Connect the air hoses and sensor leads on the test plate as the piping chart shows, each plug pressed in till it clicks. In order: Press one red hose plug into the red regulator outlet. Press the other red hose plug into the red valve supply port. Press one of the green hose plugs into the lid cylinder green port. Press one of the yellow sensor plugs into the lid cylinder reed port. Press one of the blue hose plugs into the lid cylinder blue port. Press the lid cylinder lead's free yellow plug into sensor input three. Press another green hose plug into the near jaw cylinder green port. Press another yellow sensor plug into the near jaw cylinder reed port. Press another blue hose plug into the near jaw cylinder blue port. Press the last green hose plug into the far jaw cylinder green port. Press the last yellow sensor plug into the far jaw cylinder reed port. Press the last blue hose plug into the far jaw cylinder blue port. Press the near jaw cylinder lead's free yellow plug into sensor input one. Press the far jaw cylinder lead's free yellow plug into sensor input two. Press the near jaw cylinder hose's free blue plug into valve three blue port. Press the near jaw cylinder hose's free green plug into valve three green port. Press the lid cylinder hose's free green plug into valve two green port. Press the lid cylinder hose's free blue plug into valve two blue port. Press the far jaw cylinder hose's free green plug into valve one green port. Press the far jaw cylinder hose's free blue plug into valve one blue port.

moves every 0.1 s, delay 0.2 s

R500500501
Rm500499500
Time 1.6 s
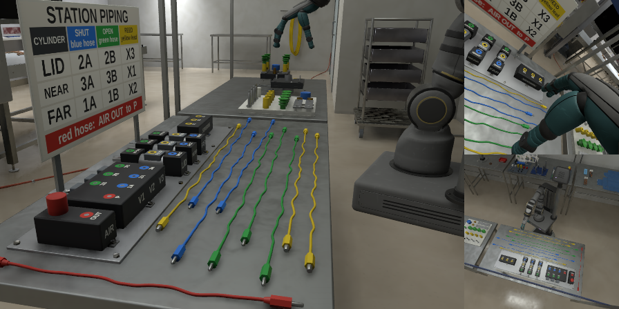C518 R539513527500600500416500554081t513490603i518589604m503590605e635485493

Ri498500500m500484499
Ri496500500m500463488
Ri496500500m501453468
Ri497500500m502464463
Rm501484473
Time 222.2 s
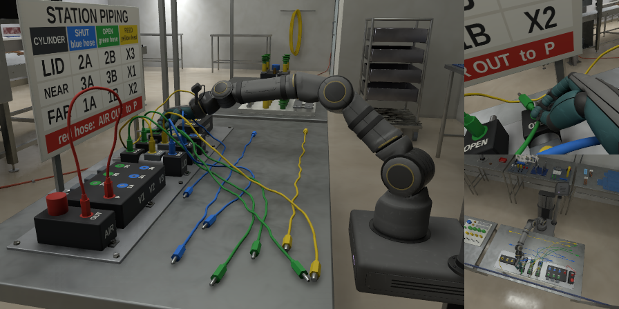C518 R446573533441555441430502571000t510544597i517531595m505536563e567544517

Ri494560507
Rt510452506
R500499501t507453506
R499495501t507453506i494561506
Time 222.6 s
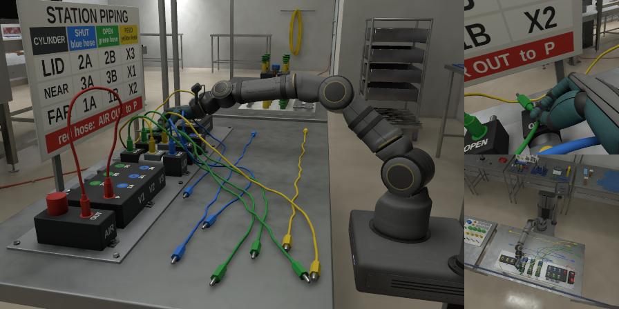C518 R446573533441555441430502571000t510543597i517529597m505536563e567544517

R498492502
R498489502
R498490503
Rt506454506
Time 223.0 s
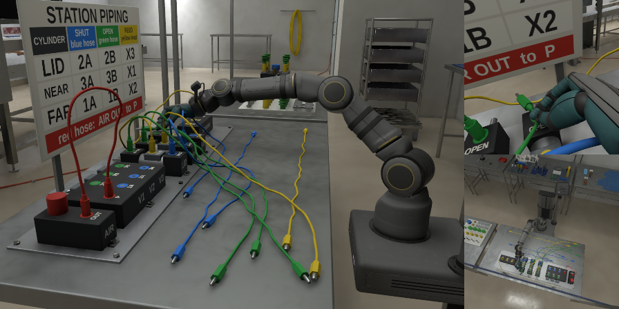C518 R445571533441555441430502571000t510543597i517529597m505536563e567545517

hold
hold
hold
R500491500
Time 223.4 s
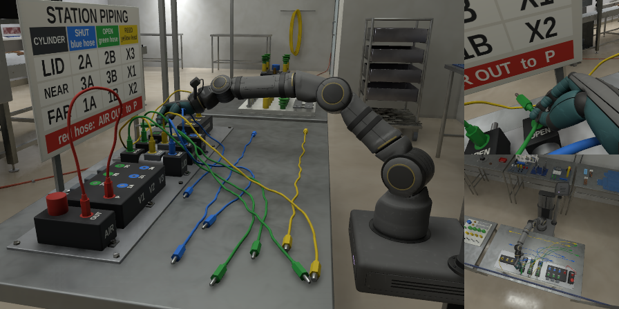C518 R445569534441555441430502571000t510542597i517529597m505536563e566545517

R501483499t505455507i493561506
R502476499
R503475498t505456506
R504474499
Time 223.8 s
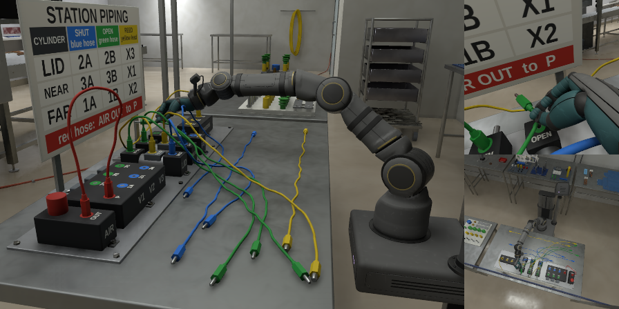C518 R445567534441555441430502571000t510542597i517529597m505536563e566545516

R507473499t505457506
R510473499
R514472500t505458507
R516472500i494561506
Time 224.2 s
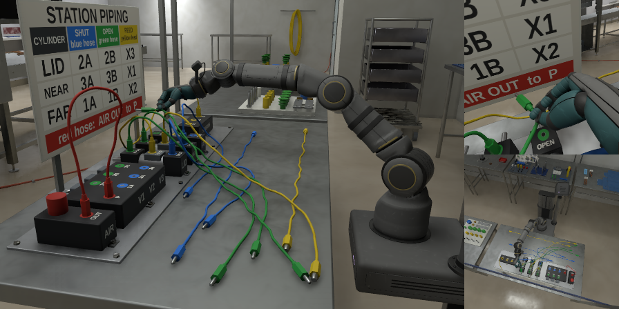C518 R446558533441555441430502571000t510543597i517529597m505536563e566543514

R518472499t505459507
R517474499t505459506
R516477500t505460506
R510485500t505461506
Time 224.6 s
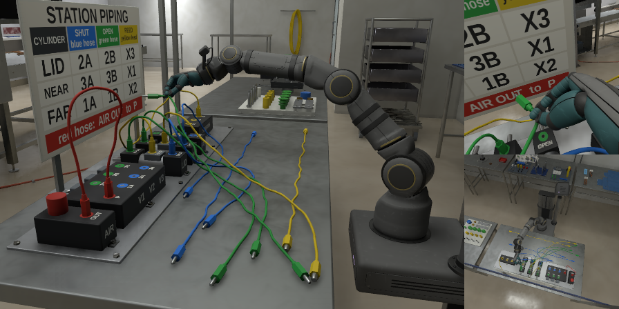C518 R452547533441555441430502572000t510543597i517529597m505536563e570539513

hold
Rt504462507
Rt506463507
Rt504463507
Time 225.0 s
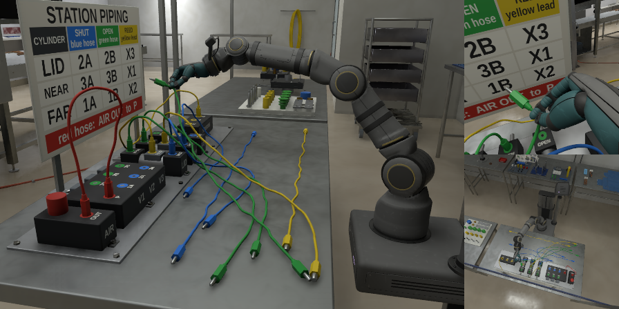C518 R456542533441555441430502571000t510542596i517529597m505536563e573536512

Rt504464506
Rt506464506
Rt503465506i493561505
Rt505466507e502500506
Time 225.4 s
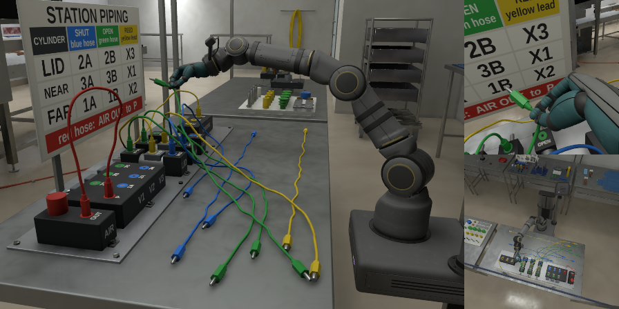C518 R456542533441555441430502571000t510542596i517529597m505536563e573537512

Rt503467507e504502510
Rt505467507e505503513
Rt503468507e504505512
Rt504468507e503505512
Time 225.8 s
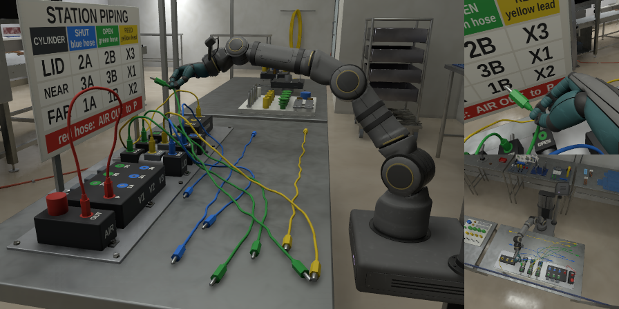C518 R456542533441555441430502571000t510541596i517529597m505536563e573537513

R501499501t502469506e504505512
R507493498500502500500t504469506e511496505
R515487493500505499500t501470506e519485495
R524480488499508499500t504470507i493562506
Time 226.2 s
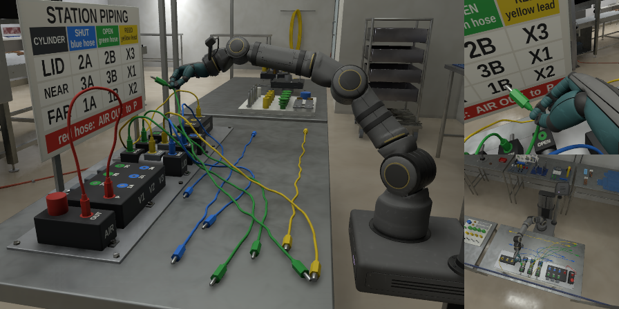C518 R456542533441555441430502571000t510541596i517529596m505536563e574538518

R529478486499509498500t501470506
R532478486499510498500t504470507
R534479486499512497500t501470506
R536483487498514497500t504470507i494562506
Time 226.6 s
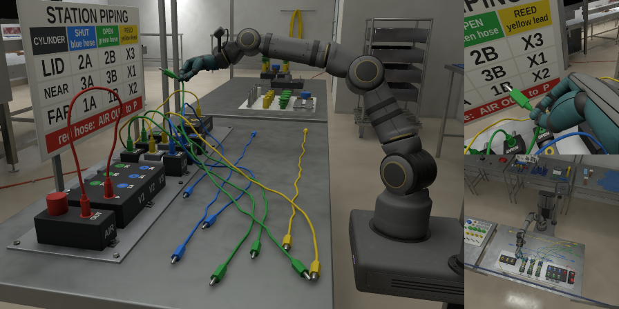C518 R463537530437555445436503577000t510541595i517528596m505536563e583531514

R536489490498516497500t501470507
R535497494498517497500t504470507
R532503498498518496500t501470507
R531506500498518496500t504470507
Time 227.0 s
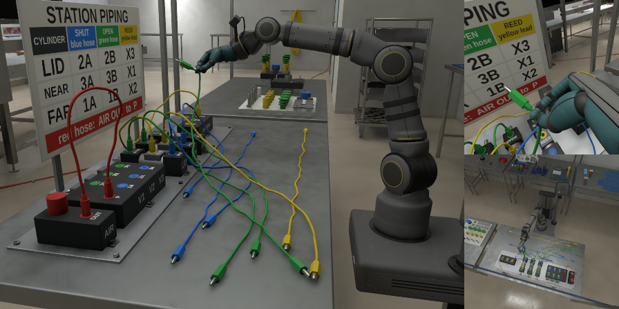C518 R475531525431556455449506586000t510541595i517528596m505536563e594523500

R530508501498518496500t501470507
R531509501498519496500t504470507
R530510500498519496500t501470507
R530509501498519496500t503470507i493562507
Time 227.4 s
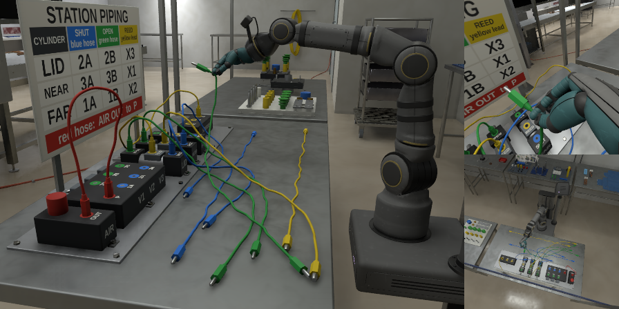C518 R487533525424558471472511596000t510541595i517528596m505536563e602521486

R529509500498519496500t501470506
R529510502498519496500t504470506i493562506e505508466
R528511502498519496500t501470507
R527512504498518496500t503470507
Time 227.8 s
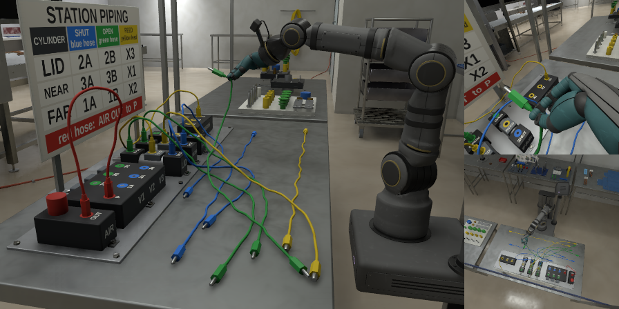C518 R498536526422561488496514599000t510540596i517528597m505536563e606522474

R526513505498518497500t501471506
R524515507498518497500t503470507
R522517509498519496500t501471507
R520518511497519496500t503470507
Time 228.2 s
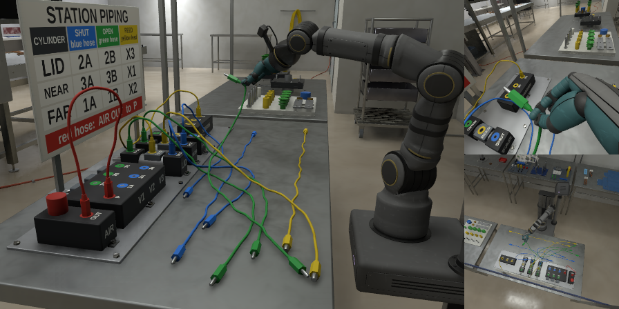C518 R508540528423564504518516597000t511540595i517528596m505536563e607525463

R519519513497519496500t501471507
R519520514498519496500t503470507
R518522515498519496500t501471507e483508488
R517522516498519496500t504470507e481509489
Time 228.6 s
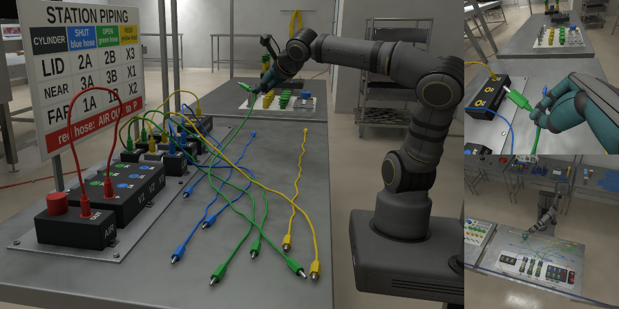C518 R515547532429567519541518590000t511540595i517528596m505536563e605528458

R516523517498519497500t501471507i494562507
R516523517498519497500t504470507
R516522516498518497500t501471506
R516522516498518496500t504470507
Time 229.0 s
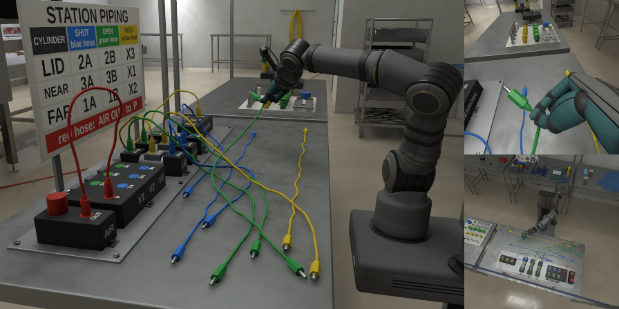C518 R522555538437571533561518577000t511540596i517528596m505536563e599531454

R517522516497518496500t501471506
R517523517497519497500t503470507
R517523517498519497500t501471506
R516523517498519497500t503470507
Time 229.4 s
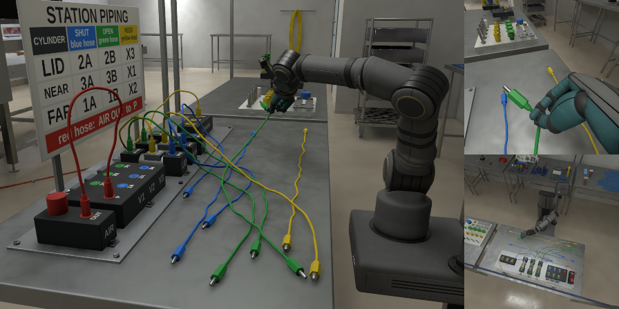C518 R528563544449574544577516561000t511540596i517528596m505536563e592532454

R515524516498518496500t501471506
R513527514498516497500t503470507i493563507
R510531511498512498500t501471506
R507531507499508499500t503470506
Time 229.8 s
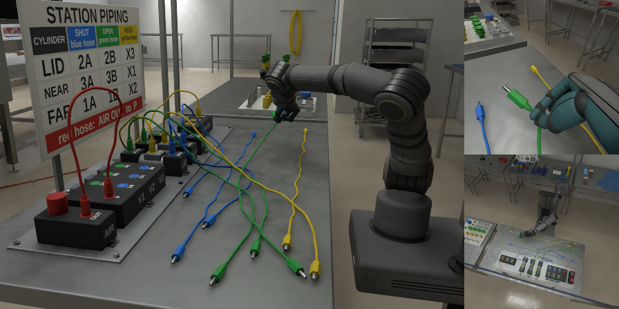C518 R533570549461576551588515544000t511540596i517528596m505536563e584534456

R504528504t501471506i493563506
R501524502t503471507i493563506
R500521501t501471506i493562506
R500514501t503471506
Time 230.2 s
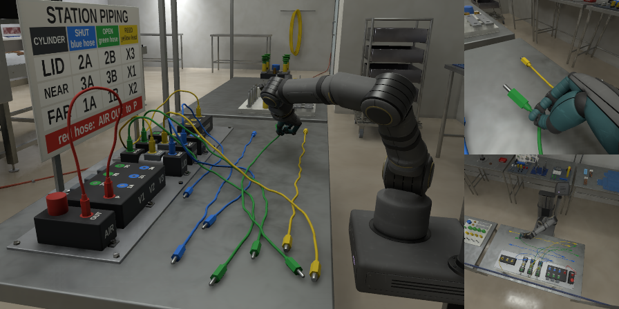C518 R537582552469578555593514533000t511540596i517527597m505536563e578536457

R500507501t501471506i493561506
Rt503471507i493561507
Rt501471506
Rt503471507
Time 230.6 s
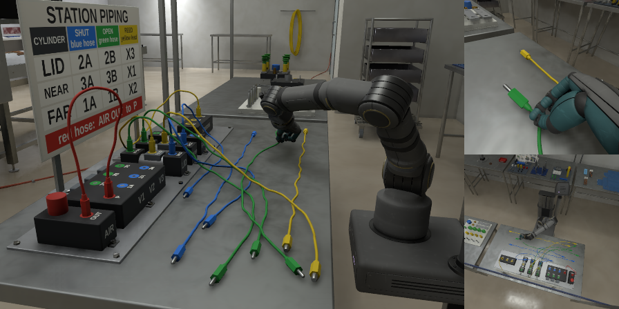C518 R537587553469578555593514533000t511540595i517528595m505536563e577538456

Rt501469506i494564506
Rt503463506i495567505
R500499500t500459505i496573502
R500498500t503459506
R500497500t500459506i497574503
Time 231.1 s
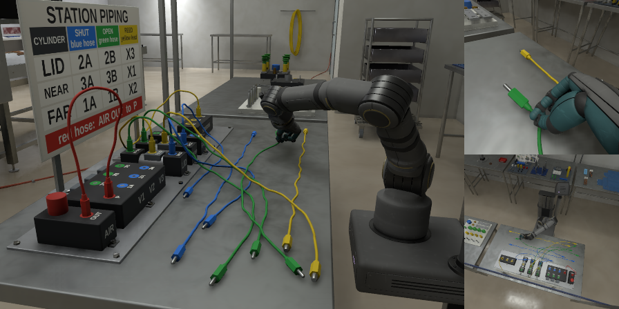C518 R537587553469578555593514533000t511539595i517528595m505536563e577538457

R500497501t503459506
R500496501t500460506
R500496501t503460506i497574502
R499495501t500461505
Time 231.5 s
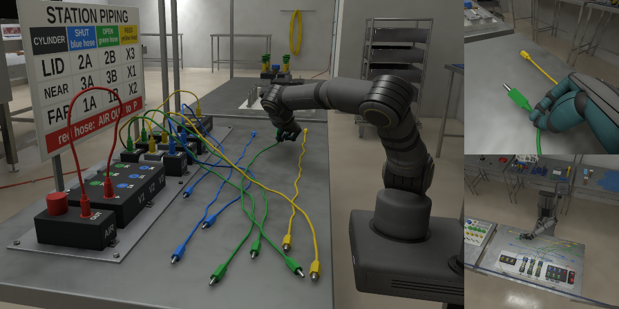C518 R537586552469578555593514533000t511538595i517526596m505536563e577537456

R499496501t503461505i496573502
R500495501t500461506
R500492500t504461506i496572503
R500488500t500461506
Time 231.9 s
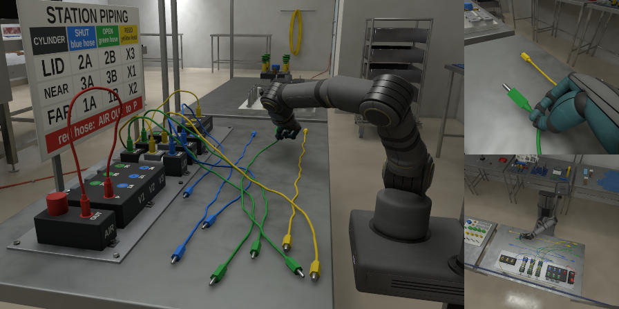C518 R537584553469578555593514533000t511538595i517526595m505536563e577537457

R500489500t504463504
R500493501t501463504i495571503
Rt504463505i495572503
Rt501464505
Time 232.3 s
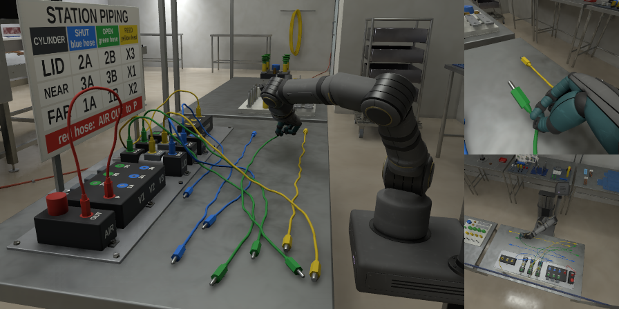C518 R537581552469578555593514533000t510536596i517528595m505536563e578537457

Rt504463505i495573503
Rt501464505
Rt505463504
R500500501t502464504
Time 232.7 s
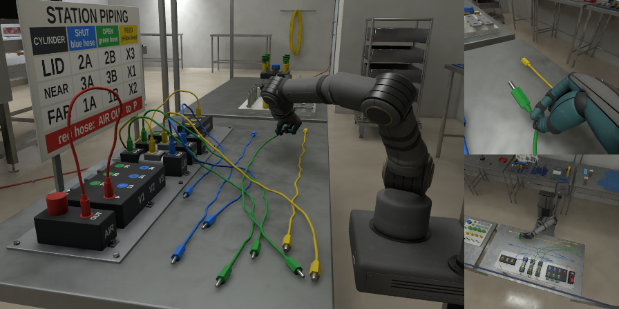C518 R537581552469578555593514533000t510536596i517528595m505536563e578537457

Rt505463504
Rt501464504
Rt505463504
Rt501464504
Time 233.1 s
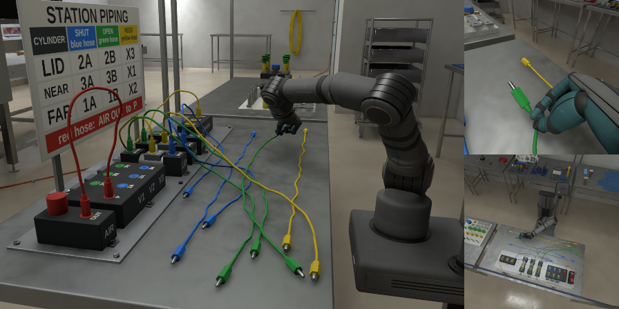C518 R537581553469578555593514533000t510536596i517528595m505536563e578537457

Rt504463505
Rt501464504
Rt505463504
Rt501464504
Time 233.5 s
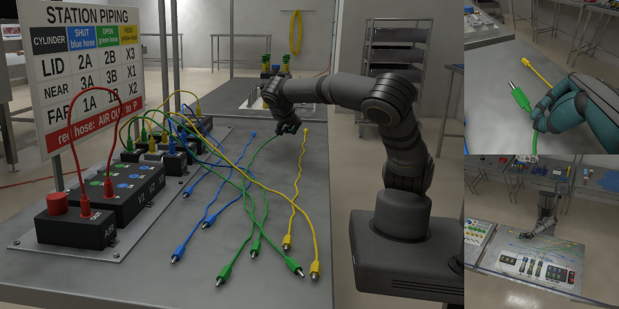C518 R537581553469578555593514533000t510536596i517528595m505536563e578537457

Rt504463505
Rt501464504
Rt504463504
Rt501464504
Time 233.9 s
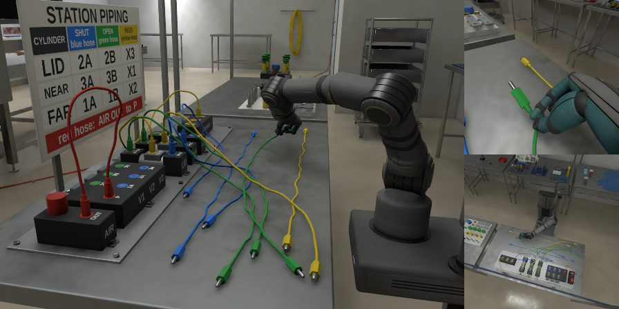C518 R537581553469578555593514533000t510536596i517528595m505536563e578537457

Rt504464505
Rt501464504
Rt504464504
Rt501464504
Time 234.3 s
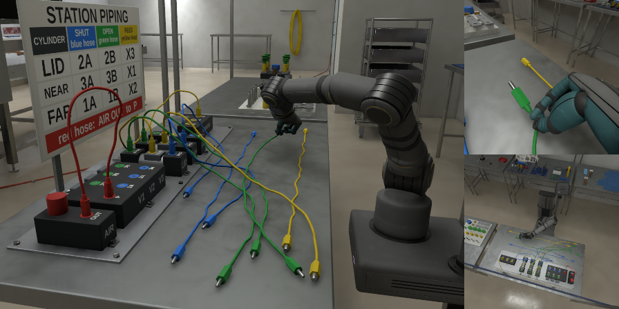C518 R537581553469578555593514533000t510536596i517528595m505536563e578537457

Rt504464505
Rt501464504
Rt504463504
Rt501464504
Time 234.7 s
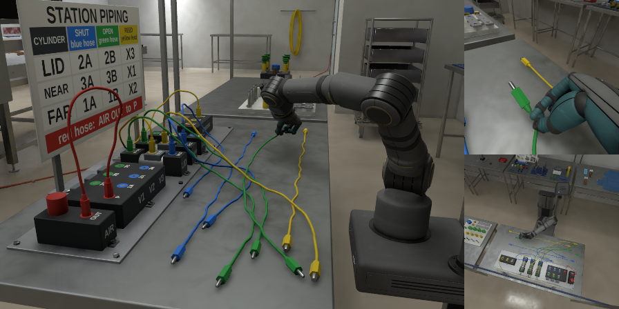C518 R537581553469578555593514533000t510536596i517528595m505536563e578537457

Rt504464505
R500503501t501464504
R500508501t504464504
R500512501t501464504
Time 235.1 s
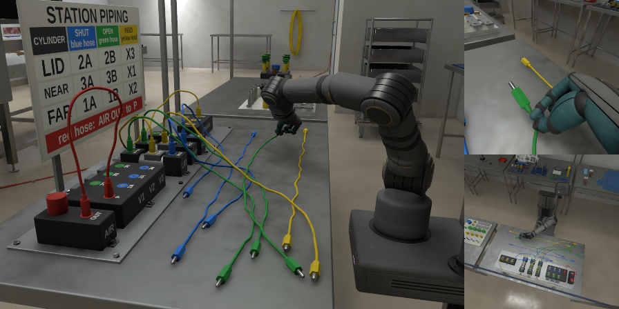C518 R537581553469578555593514533000t510536596i517528595m505536563e578537457

R499514501t504464505
R499512501t501464504
Rt504464504
Rt501464504
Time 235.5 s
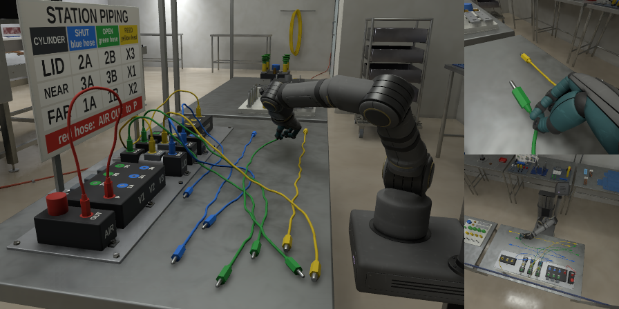C518 R537585553469578555593514533000t510536596i517528595m505536563e577537457

Rt504464505
Rt501464504
Rt504464504
Rt501464504
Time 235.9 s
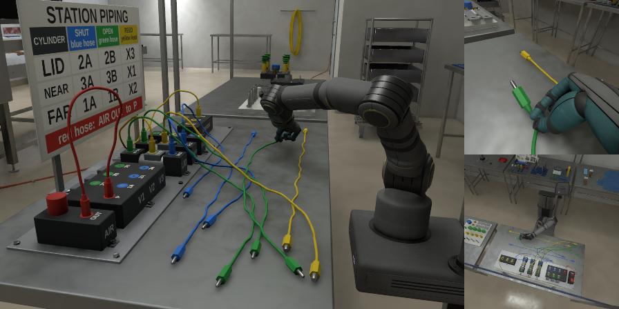C518 R537586553469578555593514533000t510536596i517528595m505536563e576538457

Rt504464505
Rt501464504
Rt510480505
Rt513501501
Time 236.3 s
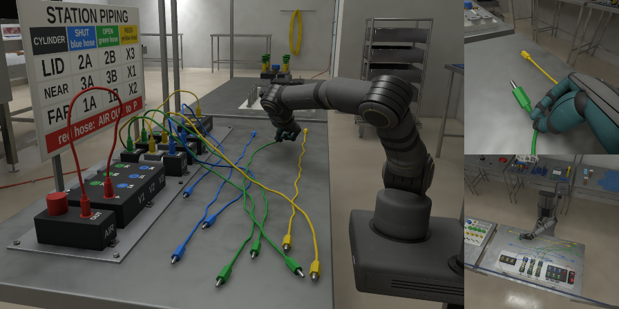C518 R537586553469578555593514533000t510536596i517528595m505536563e577538457

Rt514515495
Rt514520491
Rt512519491
hold
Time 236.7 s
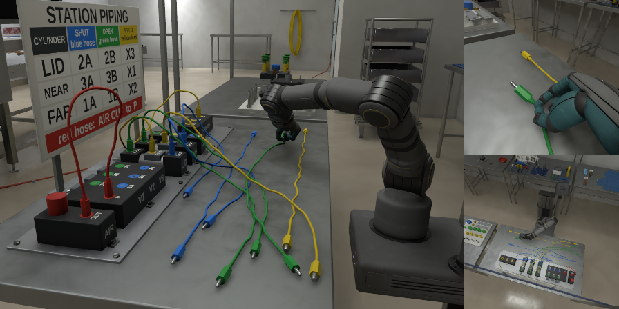C518 R536585552469578555593514534000t518543595i514567607m505536563e577538456

R501502501
Rt500502500
Rt500500501
hold
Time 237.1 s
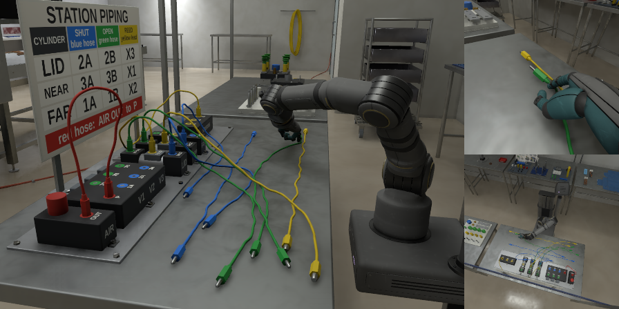C518 R537586553469578555593513533000t524558588i513600598m505536563e576538456

hold
Ri505493504
Ri505484506
Ri504484506
Ri501484504
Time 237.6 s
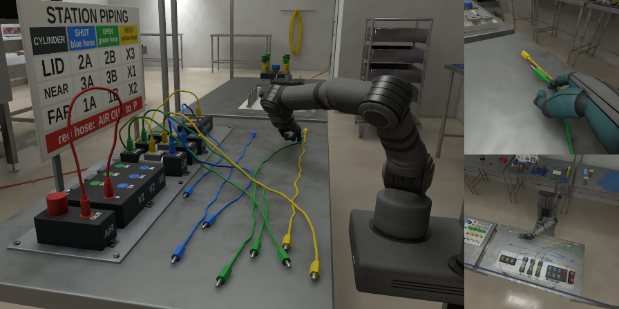C518 R537586553469578555593513533000t524559589i513600598m505536563e577538456

Ri500484502
Ri500484501
Ri500483500
Ri500489499
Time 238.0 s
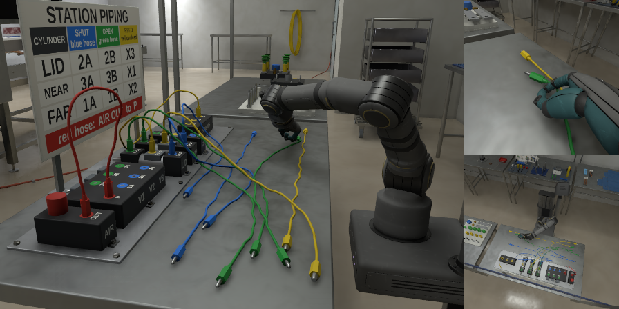C518 R537586553469578555593514533000t524559589i518578606m505536563e577538456

Ri500498499
Ri500503500
Ri500504500
Ri500503500
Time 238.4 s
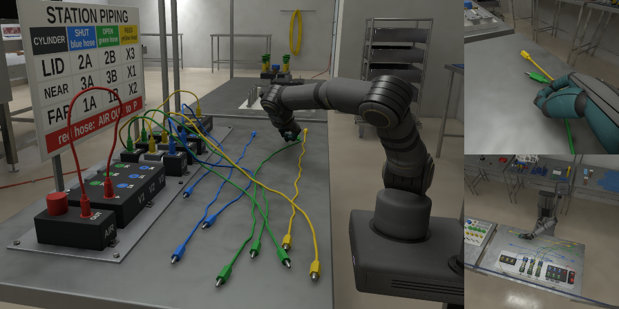C518 R537586553469578555593514533000t524558589i518563605m505536563e577538456

hold
R500498501t497485509i495497500
R500488501t490459515i495498500
R500477501
R500467501500496498500t492469507
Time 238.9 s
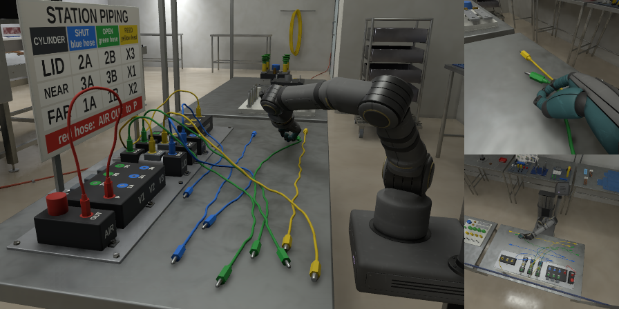C518 R537586553469578555593514533000t524556591i517567605m505536563e577538456

R501465502500492496500
R502473503500486494500t498492501
R502484503500482493500
R503493503501480492500
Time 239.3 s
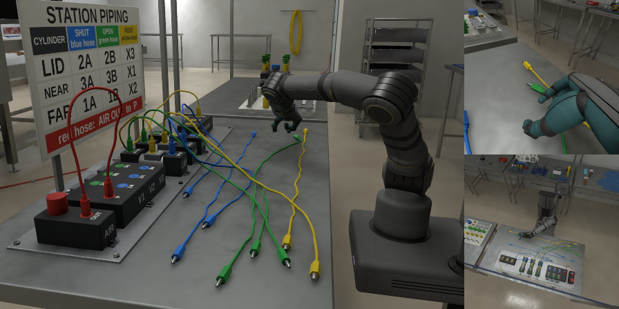C518 R537578553469578554593513536020t514518604i513565605m505536563e579536457

R503496504501479492500
R503496504501479492500
R502496504500478492500
R502496504500479491500
